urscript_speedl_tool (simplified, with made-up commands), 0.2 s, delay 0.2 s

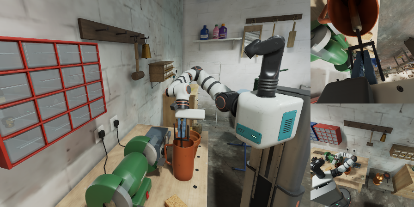R 101 354 647, -11 87 -49, 97 -1 -25, 6. Camera 612, -1 30 95, 100 4 0

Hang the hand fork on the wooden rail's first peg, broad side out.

speedl(in_tool([-0.053, -0.041, -0.178, 0.05, -0.07, 0.44]), a=5)
rq_move(255)
